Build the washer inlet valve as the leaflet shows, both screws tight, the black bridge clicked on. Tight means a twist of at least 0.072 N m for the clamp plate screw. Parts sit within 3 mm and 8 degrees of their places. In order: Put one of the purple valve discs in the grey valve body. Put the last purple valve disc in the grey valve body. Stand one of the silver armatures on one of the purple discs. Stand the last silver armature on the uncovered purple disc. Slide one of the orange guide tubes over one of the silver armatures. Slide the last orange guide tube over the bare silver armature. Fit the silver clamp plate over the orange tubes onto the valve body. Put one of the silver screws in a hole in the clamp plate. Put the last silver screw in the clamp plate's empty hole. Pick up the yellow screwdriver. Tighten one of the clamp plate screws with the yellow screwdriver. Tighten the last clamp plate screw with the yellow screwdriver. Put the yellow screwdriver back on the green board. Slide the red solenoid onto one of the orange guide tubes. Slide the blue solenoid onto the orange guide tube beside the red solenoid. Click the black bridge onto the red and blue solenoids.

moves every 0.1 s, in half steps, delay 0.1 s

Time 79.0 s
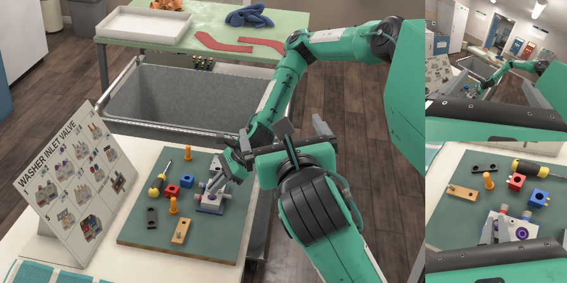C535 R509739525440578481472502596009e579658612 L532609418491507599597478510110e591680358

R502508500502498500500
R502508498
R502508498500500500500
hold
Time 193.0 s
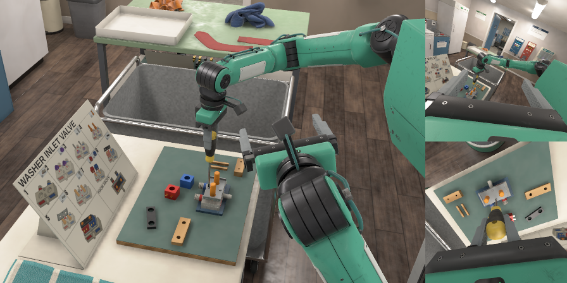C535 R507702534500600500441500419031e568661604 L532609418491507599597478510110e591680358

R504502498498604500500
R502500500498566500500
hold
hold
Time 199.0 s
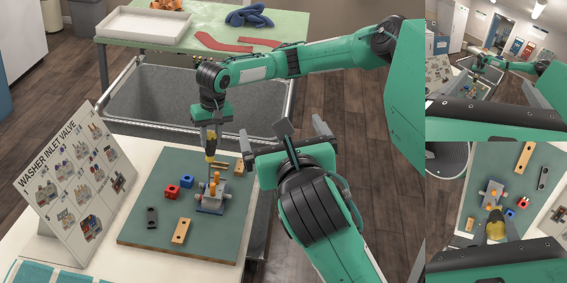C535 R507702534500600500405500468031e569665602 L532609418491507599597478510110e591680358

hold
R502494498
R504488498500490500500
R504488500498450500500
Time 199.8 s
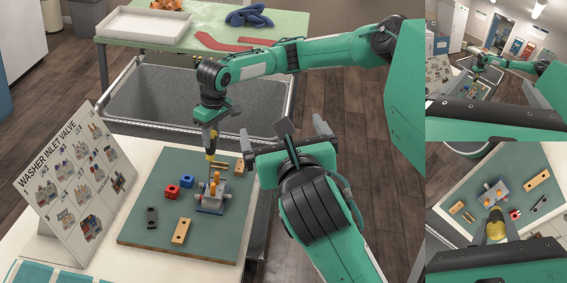C535 R507701534500600500447500415031e568661603 L532609418491507599597478510110e591680358

R502496500500386500500e492474510
R502498500500384500500
R502498500500386500500
R504498500500386500500
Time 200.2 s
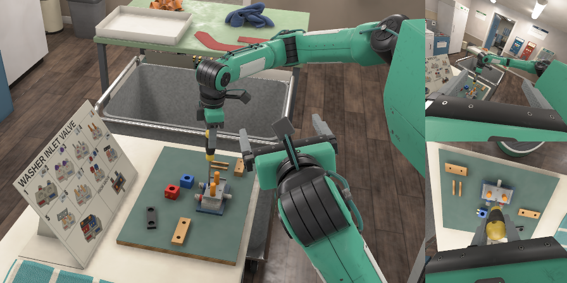C535 R507701534500600499540499408031e567655606 L532609418491507599597478510110e591680358

R502496500500384502500
R502496500500384502500
R502496498500386500500
R504498498500386500500
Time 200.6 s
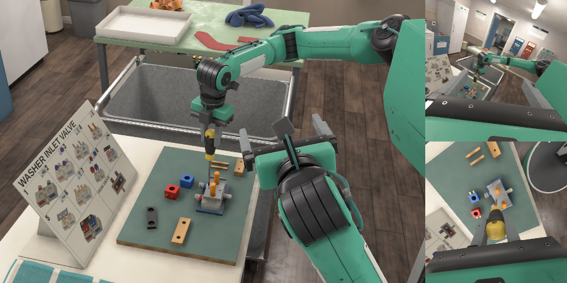C535 R507701534500600499596500471031e566652607 L532609418491507599597478510110e591680358

R502498500500386500500
R502498500500386500500
R502496498500384500500
R502496498500384502500
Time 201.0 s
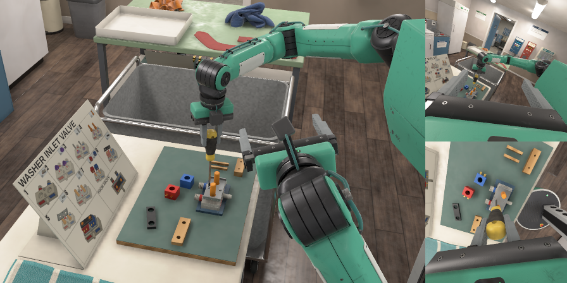C535 R507701534500600499584500555031e566649608 L532609418491507599597478510110e591680358

R502498500500386502500
R502498500500386500500
R502496498500384500500
R502496498500384500500
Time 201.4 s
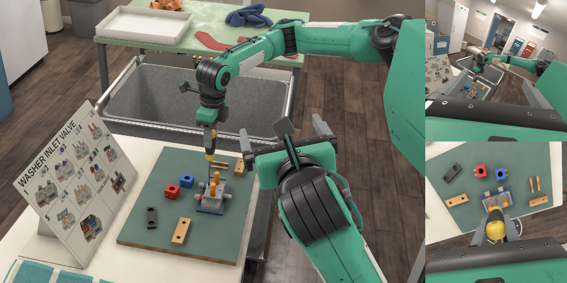C535 R507701534500600499513501599031e565647608 L532609418491507599597478510110e591680358

R502498498500394500500e492486500
R504502500500434500500
R504504500
R504506498500506500500
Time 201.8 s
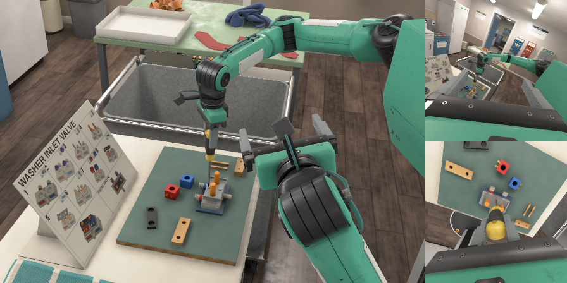C535 R507702534500600499462501593031e565645609 L532609418491507599597478510110e591680358

R502506498500524500500
R502502500500560500500
R504500500500594500500
R504500500500610500500
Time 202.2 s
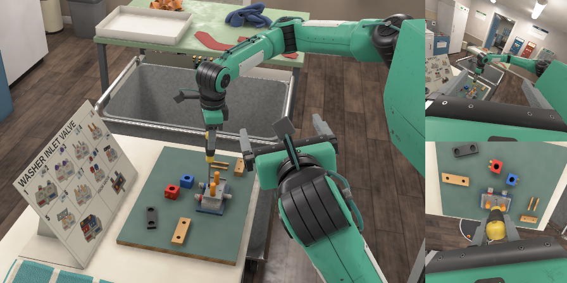C535 R507702534500600499504501600031e565646608 L532609418491507599597478510110e591680358

R504500500500614500500
R502500500500614498500
R502500498500612498500
R504500498500612500500
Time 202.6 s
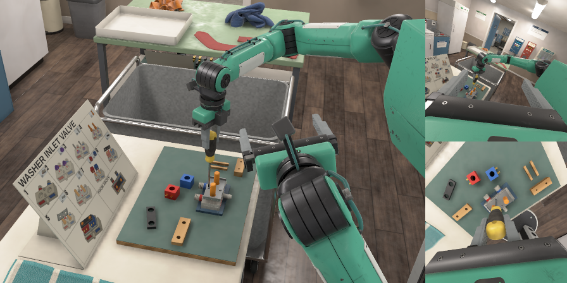C535 R507702534500600499578500562031e566649608 L532609418491507599597478510110e591680358

R504500498500612500500
R504500500500614500500
R504500498500614500500
R504500498500612500500
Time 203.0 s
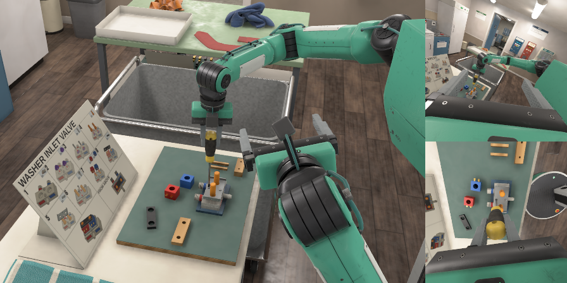C535 R507702534499600499598501482031e567652607 L532609418491507599597478510110e591680358

R504500498498612498500
R504500500498612500500
R504500498500612500500
R502500498500614498500e498516490
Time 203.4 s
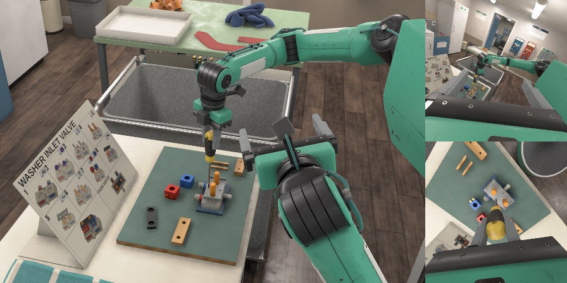C535 R507702534499600500552500415031e567656606 L532609418491507599597478510110e591680358

R502500498498614498500
R504500498498612500500
R504500498500612500500
R504500498500612500500
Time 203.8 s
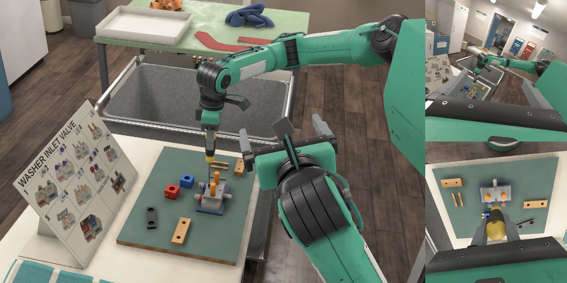C535 R507702534499600500470500405031e568659604 L532609418491507599597478510110e591680358

R502500498500612500500
R502500498500612500500
R504502498498606500500
R504502500498566500500
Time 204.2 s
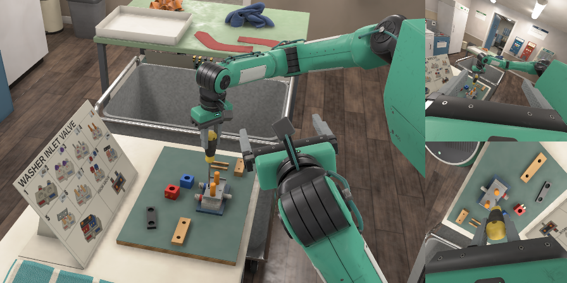C535 R507702534500600500409500458031e569665602 L532609418491507599597478510110e591680358

R504500498500524500500
hold
hold
R502494500e494490502
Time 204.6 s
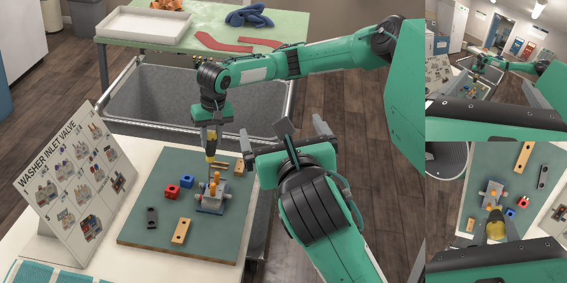C535 R507702534500600500405500468031e569666601 L532609418491507599597478510110e591680358

R502488500498492498500e490476510
R502486500498452500500e488466514
R504492500500408500500e488468512
R504496500500388500500
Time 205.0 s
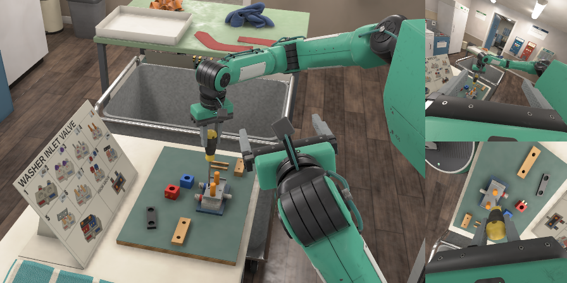C535 R507701534500600500422500437031e568659604 L532609418491507599597478510110e591680358

R502496500500384500500
R502496500500384500500
R504498498500386500500
R502498498500386500500
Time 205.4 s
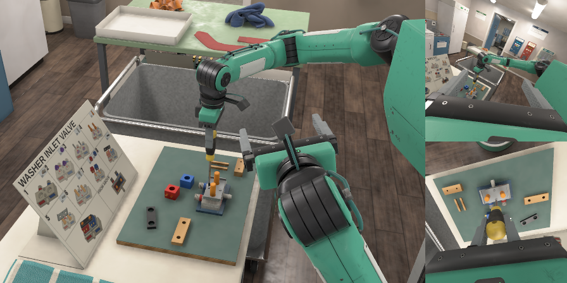C535 R507701534500600500498500400031e567655606 L532609418491507599597478510110e591680358

R502496500500386500500
R502496500500386500500
R502496500500386502500
R502498500500384500500
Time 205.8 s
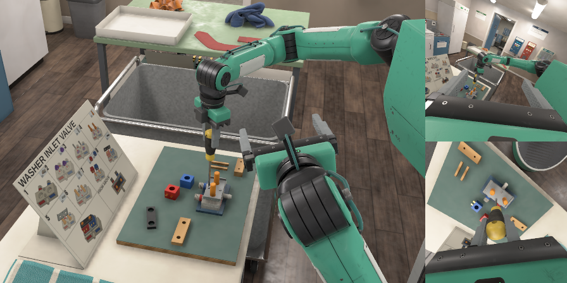C535 R507701534500600500567500426031e566653607 L532609418491507599597478510110e591680358

R502498500500384500500
R504498500500386500500
R502496500500386500500e494482504
R502496498500384500500
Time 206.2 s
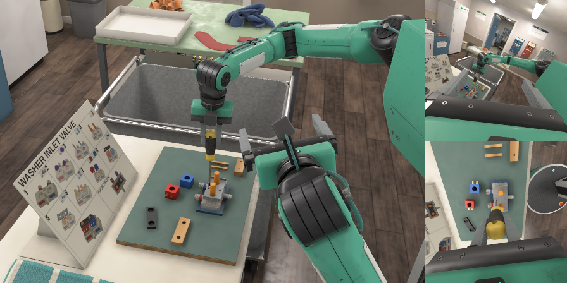C535 R507701534500600499599500514031e566649608 L532609418491507599597478510110e591680358

R502498498500384500500
R502498498500386500500
R502496500498386502500
R502496500498386502500
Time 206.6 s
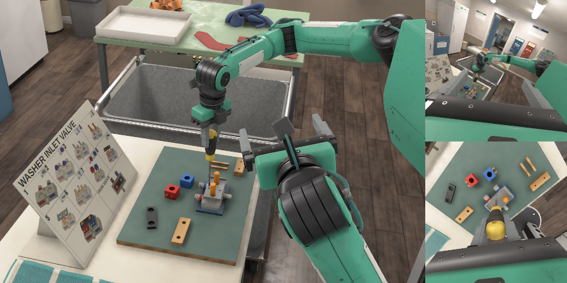C535 R507701534500600499553501585031e565646609 L532609418491507599597478510110e591680358

R504498500500384500500
R502498498502384500500
R502498498500394500500
R502502498500434500500
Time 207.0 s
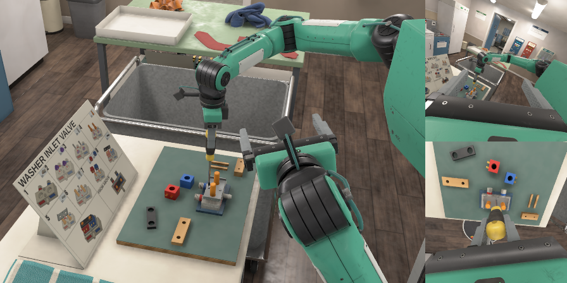C535 R507701534501600499472501596031e564645609 L532609418491507599597478510110e591680358

R504504498
R504506498500506500500
R502504500500524500500
R502502500500560500500
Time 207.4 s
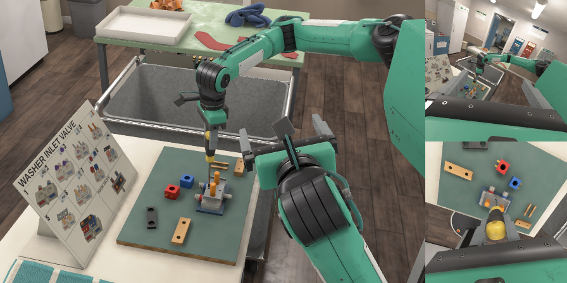C535 R507703534500600499470501596031e564645609 L532609418491507599597478510110e591680358

R504500500500594500500
R504500500500610500500e498506496
R504500500500612500500
R504500498500612500500
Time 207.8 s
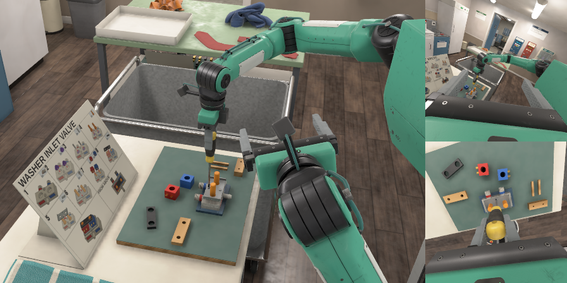C535 R507703534500600499545501589031e565646609 L532609418491507599597478510110e591680358

R504500498500612498500
R502500500500612498500
R504500500500614498500
R504500498500614500500
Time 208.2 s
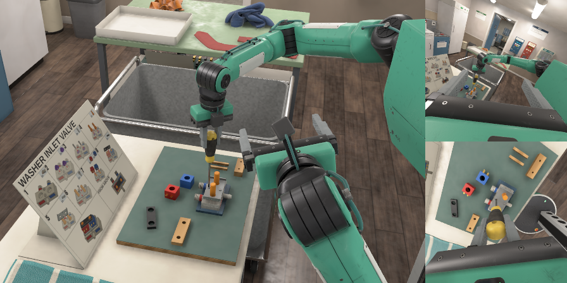C535 R507703534500600499597500525031e566649608 L532609418491507599597478510110e591680358

R504500498500612500500
R504500498500612500500
R504500498500612498500
R502500500498614498500
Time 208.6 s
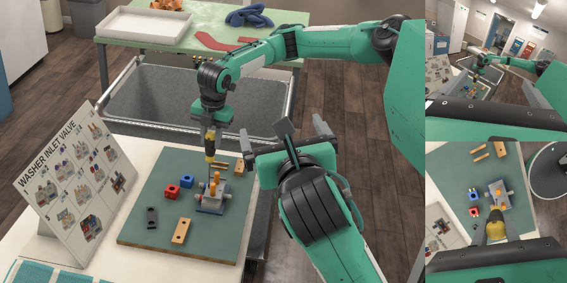C535 R507703534499600500583500444031e566652607 L532609418491507599597478510110e591680358

R504500500498614500500
R504500498500612500500e500514492
R504500498500612500500
R502500498500612500500
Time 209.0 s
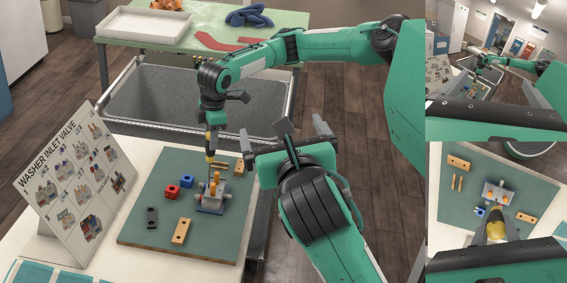C535 R507703534499600500512500401031e567655606 L532609418491507599597478510110e591680358

R502500498500612500500
R502500498498614500500
R504500500498614500500
R504500500498612500500
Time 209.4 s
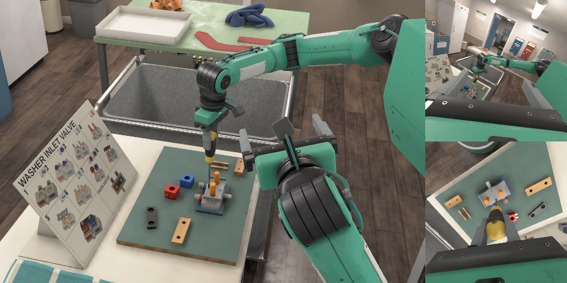C535 R507703534500600500433500426031e568660604 L532609418491507599597478510110e591680358

R502500498500604500500
R502500498500566500500
R502500498500524500500
hold
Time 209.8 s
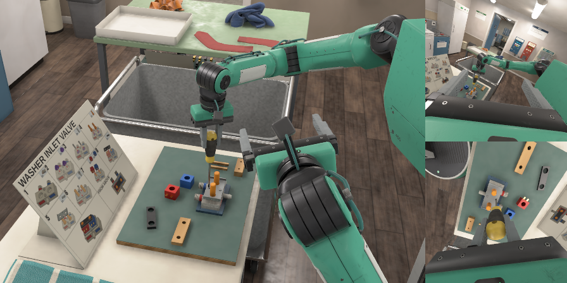C535 R507703534500600500405500468031e569663603 L532609418491507599597478510110e591680358

hold
R504494500498500500500
R504488500498492500500
R502486500500452500500e490482504
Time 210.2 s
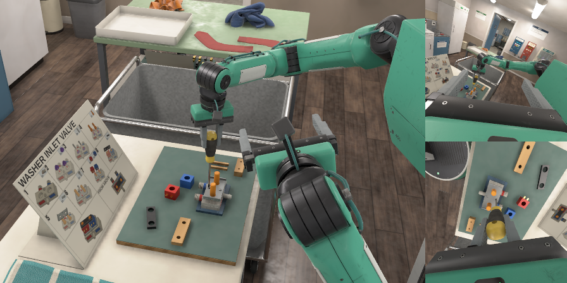C535 R507702534500600499406499466031e569663603 L531609418491507599597478510110e591680358

R502490500500408500500e488476506
R502496498500388500500e490476508
R504498498500386500500
R502498500500386500500
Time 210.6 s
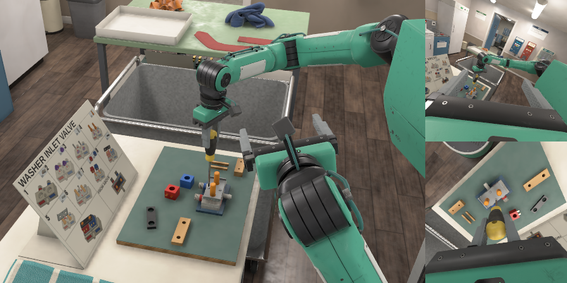C535 R507701534500600500456499410031e567657605 L532609418491507599597478510110e591680358

R502496500500386500500
R502496500500384500500
R504498500500384500500
R504498500500386500500
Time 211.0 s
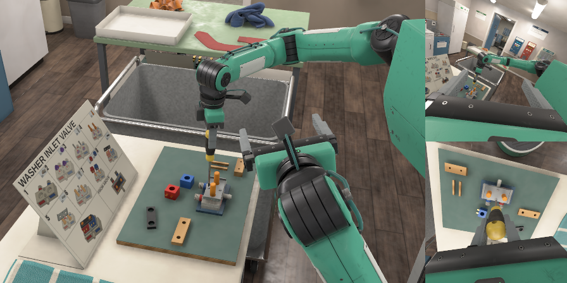C535 R507701534500600499540499408031e567654607 L532609418491507599597478510110e591680358

R502496500500386500500
R502496500500386500500
R502498498500386502500
R502498498500384502500
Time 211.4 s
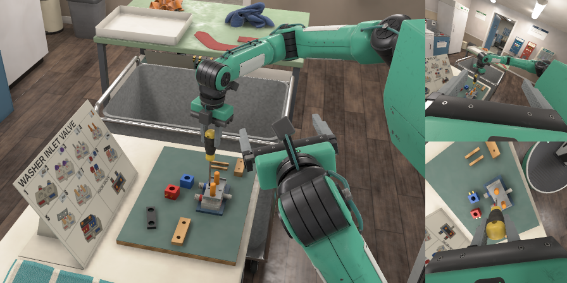C535 R507701534500600499596500471031e566651607 L532609418491507599597478510110e591680358

R502496500500384500500
R502496500500386500500
R502498498500386500500
R502498498500384500500e492486500
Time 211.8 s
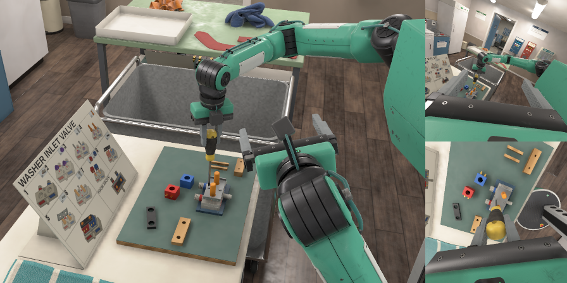C535 R507701534500600499584500554031e565648608 L532609418491507599597478510110e591680358

R502496500500384502500
R504496500500386502500
R504498498500386500500
R502498498500386500500
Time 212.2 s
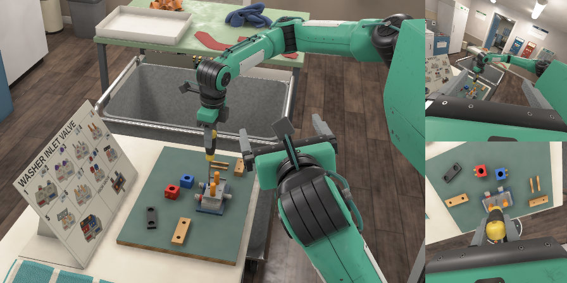C535 R507701534500600499513501599031e565646609 L532609418491507599597478510110e591680358

R502498498500392500500
R502500500500432500500
R502504500
R504506500500506500500
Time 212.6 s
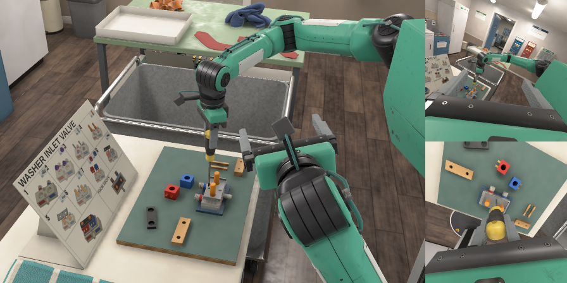C535 R507702534500600499462501593031e564645609 L532609418491507599597478510110e591680358

R504506498500526500500
R502502498500560500500
R502500500500594500500
R502500500500610500500
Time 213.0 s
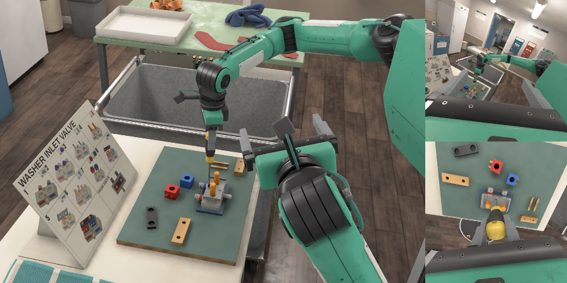C535 R507703534500600499504501600031e565646608 L532609418491507599597478510110e591680358

R504500500500614500500
R504500500500614500500e498506496
R504500500500614500500
R502500498500614498500
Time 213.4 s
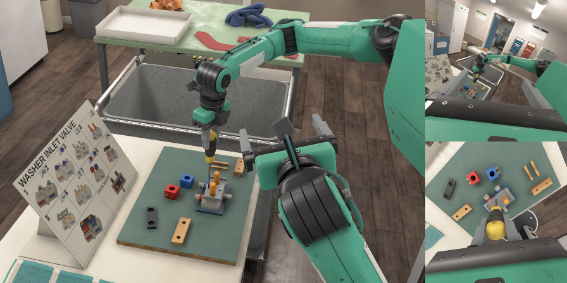C535 R507703534500600499578501563031e566648608 L532609418491507599597478510110e591680358

R502500498500612498500
R504500498500612500500
R504500498500614500500
R504500498500614500500
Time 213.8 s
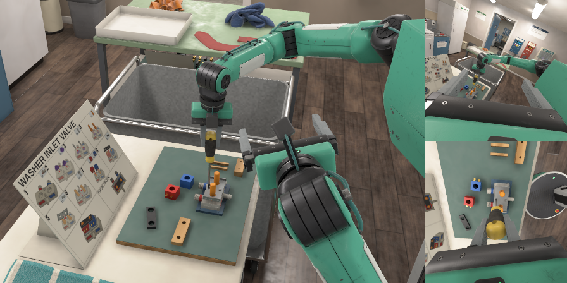C535 R507703534499600499599500483031e566651608 L532609418491507599597478510110e591680358

R504500500500608500500
R504500500498582500500
R502500500498554500500
R502500498500540498500
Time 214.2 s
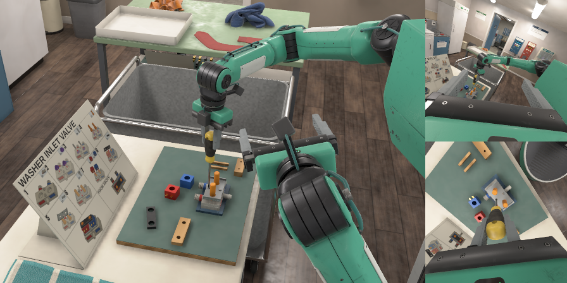C535 R507703534499600499570500429031e567653607 L532609418491507599597478510110e591680358

R502500498500538498500
R504500498500538500500
R504500498500538500500
R504500498500538500500
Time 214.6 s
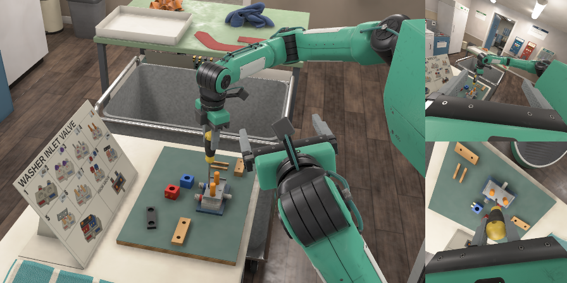C535 R507703534499600500547500412031e567654606 L532609418491507599597478510110e591680358

R504500498498538500500
R502500500498538500500
R502500498500538500500
R502500498500538500500
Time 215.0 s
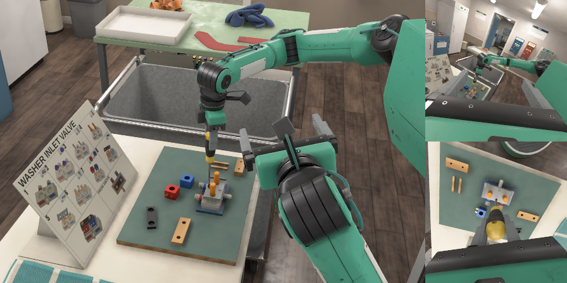C535 R507703534499600500521500402031e567656606 L532609418491507599597478510110e591680358

R502500498500538500500
R502500500498538500500
R504500500498538500500
R504500498500538500500
